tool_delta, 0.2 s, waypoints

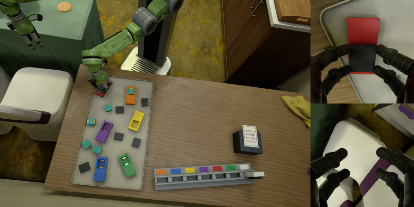R -526 785 628, 0 100 0, 48 0 -88, 42, tips 18 -29 147, 18 29 147, -18 29 147, -18 -29 147. L -208 927 473, -1 100 0, 91 1 -42, 35, tips 19 26 146, 18 -25 146, -18 -25 146, -18 26 146. Base. Camera 981, 9 92 37, 100 -10 0

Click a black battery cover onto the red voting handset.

R499500501500500500501t500500500i500501500m500501500r500499500 L486499510500499499485t500493498i500511497m500511497r500489497 B500500500
